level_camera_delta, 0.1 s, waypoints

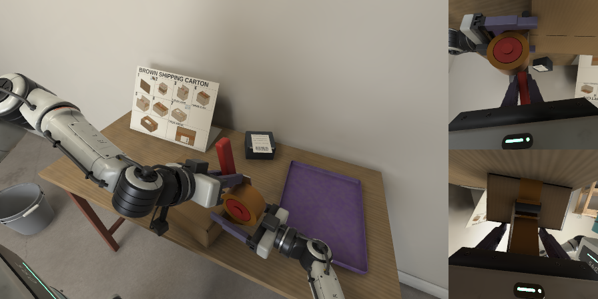R 17 525 346, -81 6 58, -58 0 -82, 90. L 33 403 345, 60 54 59, -78 23 58, 22. Base. Camera 642, 2 67 74, 100 -3 0

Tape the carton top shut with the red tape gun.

R502516499497501495500 L491472509501499503479 B500500500
